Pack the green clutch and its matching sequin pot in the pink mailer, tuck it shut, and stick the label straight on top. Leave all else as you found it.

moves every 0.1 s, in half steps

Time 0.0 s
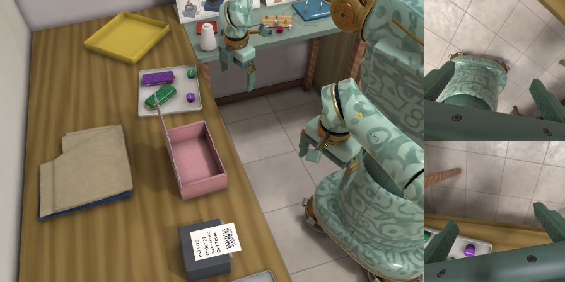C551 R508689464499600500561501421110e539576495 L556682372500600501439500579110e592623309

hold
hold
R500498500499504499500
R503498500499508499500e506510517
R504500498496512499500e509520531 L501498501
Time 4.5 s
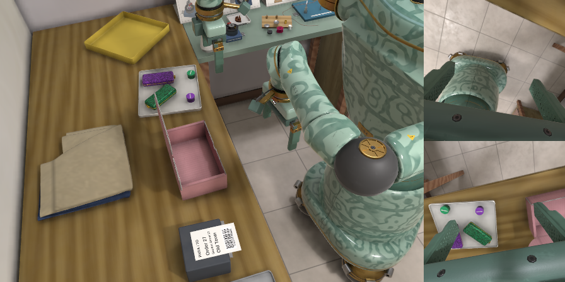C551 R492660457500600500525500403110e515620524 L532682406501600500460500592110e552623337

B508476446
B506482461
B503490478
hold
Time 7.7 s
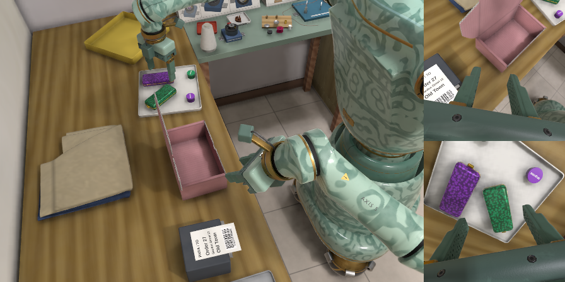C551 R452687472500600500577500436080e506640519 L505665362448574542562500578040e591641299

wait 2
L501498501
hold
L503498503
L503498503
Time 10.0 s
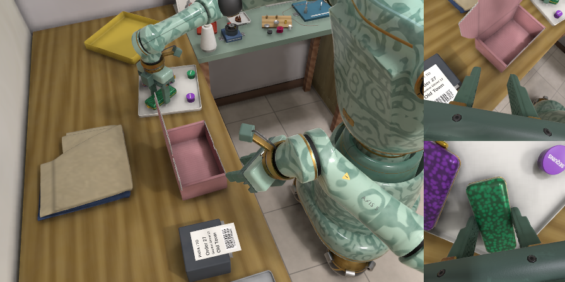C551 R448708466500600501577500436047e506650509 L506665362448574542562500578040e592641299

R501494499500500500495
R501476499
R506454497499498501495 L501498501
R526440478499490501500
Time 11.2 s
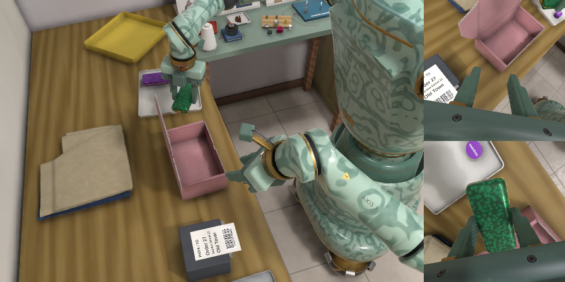C551 R472685438493600500597507478047e502642504 L506665363448574542562500578040e592641299

R540482403500460506500
R538492401502462507500
R535498401502462507500
R530506404500462506500
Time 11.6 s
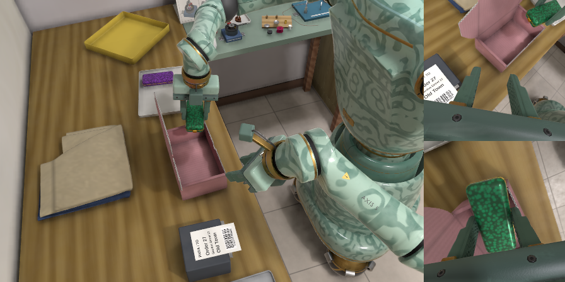C551 R479684420489599499599511503047e501642487 L506665362448574542562500578040e591641299

R524512410500464506500
R513516427500472506500e515526434
R504516449499480504500
R501510476499490501500
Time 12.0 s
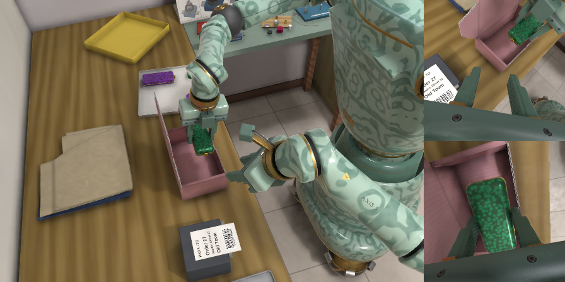C551 R483687402486599497595514527047e503647473 L506665362448574542562500578040e591641299

R500502494
hold
hold
hold
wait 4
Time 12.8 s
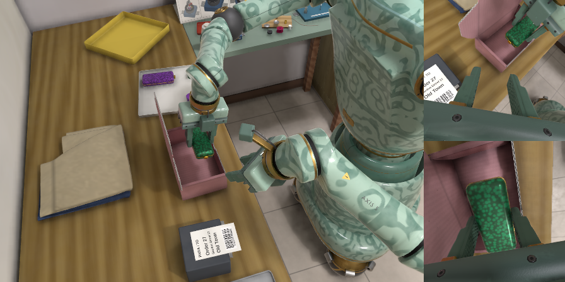C551 R483688401486599496595514529047e504647473 L506665362448574542562500578040e592641299

R490512499
R481528496
R483548495499500499500
R487560496
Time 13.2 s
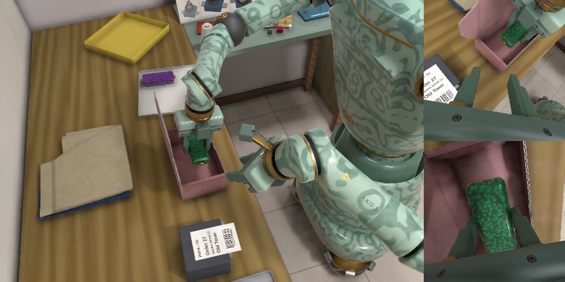C551 R479695400487599496595513528047e505651471 L506665362448574542562500578040e591641299

R491562497
R496556499
R499542499
R500526500499500501512
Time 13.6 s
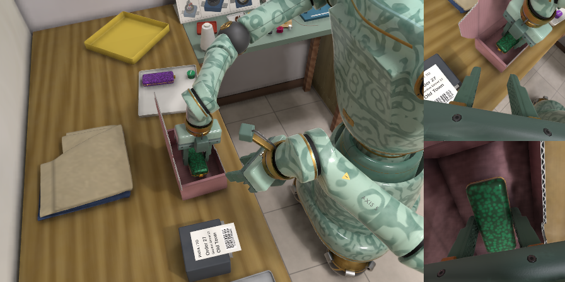C551 R478706400487599496595514528047e508657471 L506665362448574542562500578040e591641299

R501512501
R501504501500500500500
hold
hold
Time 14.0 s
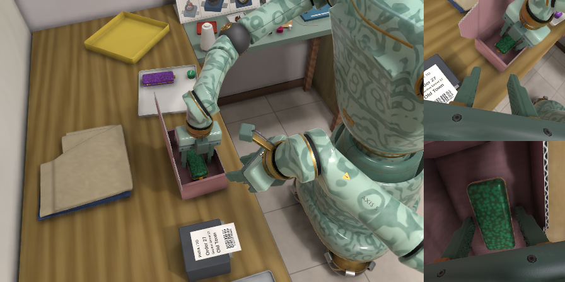C551 R478707400487599496595514528059e508658471 L506665362448574542562500578040e591641299

hold
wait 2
R504478501
R507452504
R514424511
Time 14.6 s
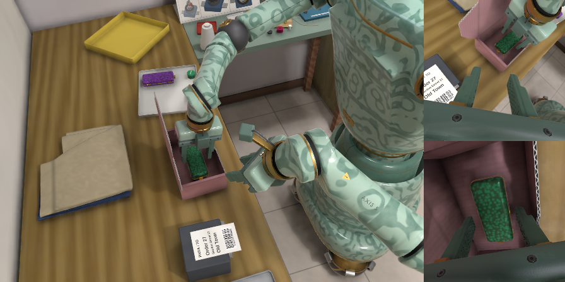C551 R479701400487599496595514528059e507656471 L506665362448574542562500578040e591641299

R520412522500502500500
R518428548497514500500
R513458573492526500500
R508482585489534500500
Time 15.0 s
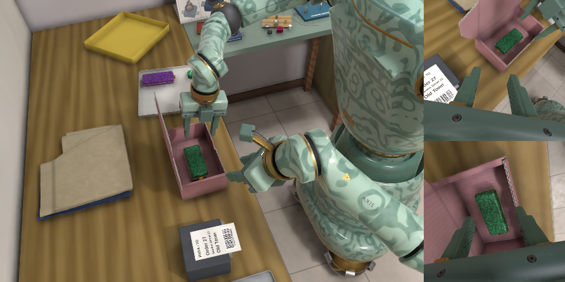C551 R482688411485599493597516516059e503649482 L506665362448574542562500578040e592641299

R505492585489536500500
R501496581489538500500e507506589
R497498576489538500500e514508584
R494500574489538500500e516506579
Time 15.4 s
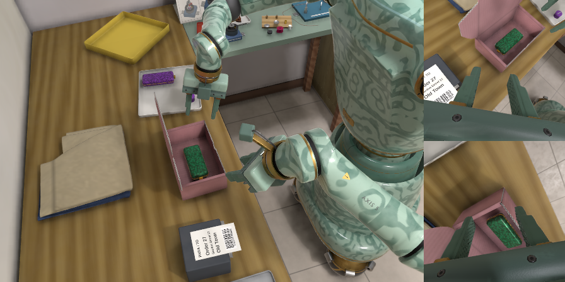C551 R482687428481598489598518488059e504650501 L506665362448574542562500578040e592641299

R494498571487536502500
R492500570487536502500
R491500568487536502500
R489502570489536500500
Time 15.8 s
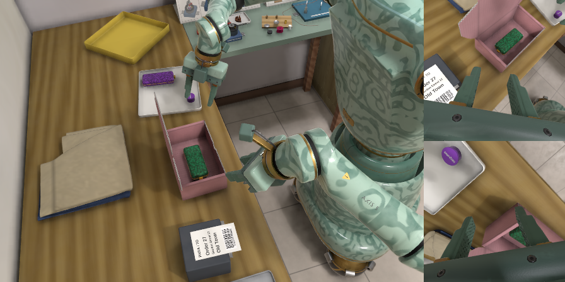C551 R480688442476596486590517461059e508650517 L506665363448574542562500578040e592641299

R491502571489536500500
R492502572487536502500
R492504575489536503500
R492504575490536502500
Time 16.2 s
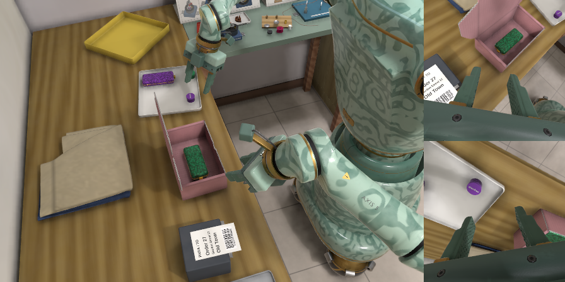C551 R479688456471595485579514440059e516649532 L506665363448574542562500578040e592641299

R491502574489536500500
R491502574487536502500
R491502574487536502500
R492502572489536503500
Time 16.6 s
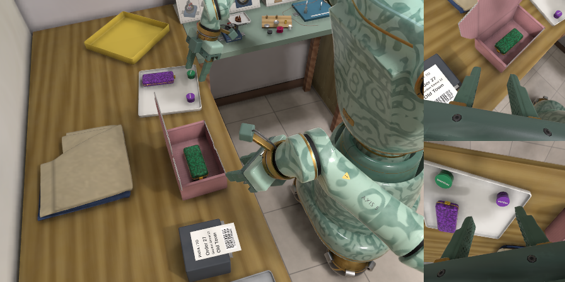C551 R476689473465593485557508418059e526645545 L506665363448574542562500578040e592641299

R491502571489536503500
R491502571489536500500
R492502567489534500500
R493500554490526502500
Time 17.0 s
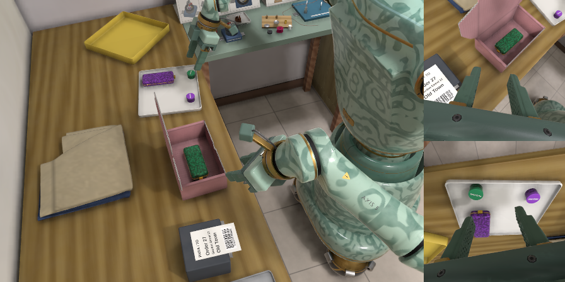C551 R475689488461591487534502406059e536638554 L506665363448574542562500578040e592641299

R497500538493518502500
R498500520497510500500
R500500506
hold
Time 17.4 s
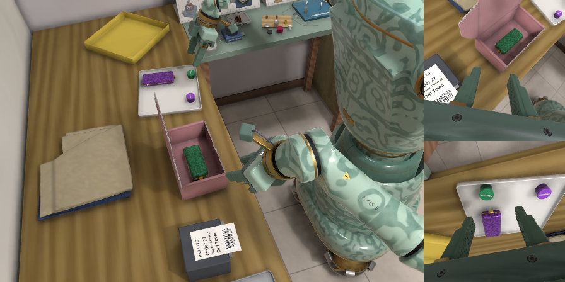C551 R474690491460591488528500404059e539636556 L506665362448574542562500578040e592641299

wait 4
R501500499
hold
hold
hold
R496520504500500500496
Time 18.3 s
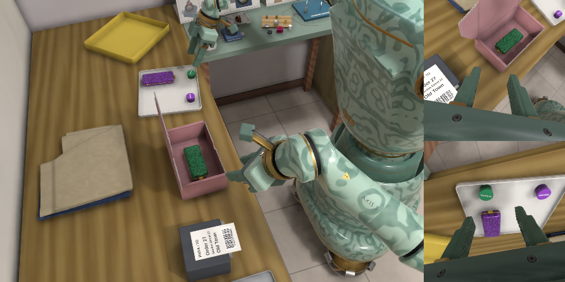C551 R474690491460591488529500404059e539636556 L506665363448574542562500578040e592641299

R489542509
R485558510500500500496
R486564509
R492558503501500501496
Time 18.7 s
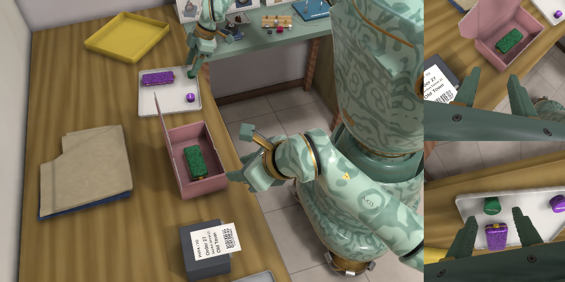C551 R471703493460591488529500404047e539640555 L506665363448574542562500578040e592641299

R494544500
R497522500499500501497
hold
R500498500500500500500
